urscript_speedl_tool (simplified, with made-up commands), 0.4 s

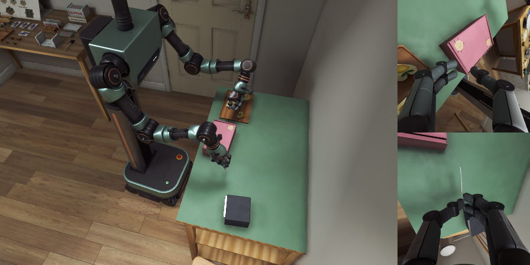R 88 1107 658, 33 94 -8, 91 -34 -23, 0, tips 0 -6 144, 12 6 146, -12 6 146. L 159 1102 1018, -35 76 -54, -68 -61 -41, 24, tips 0 21 145, 12 -20 147, -12 -20 147. Base. Camera 1261, -2 79 61, 100 3 0

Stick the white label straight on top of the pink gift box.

right: speedl(in_tool([-0.007, -0.001, 0.002, 0.00, 0.01, 0.00]), a=5)
right: rq_move(255)
right: set_thumb([0.000, 0.000, 0.000])
right: set_index([0.000, 0.000, 0.000])
right: set_middle([0.000, 0.000, 0.000])
left: speedl(in_tool([0.004, 0.003, 0.003, 0.00, 0.00, 0.00]), a=5)
left: rq_move(207)
left: set_thumb([0.000, 0.000, 0.000])
left: set_index([0.000, 0.000, 0.000])
left: set_middle([0.000, 0.000, 0.000])
set_base([-0.010, 0.046, -0.027])
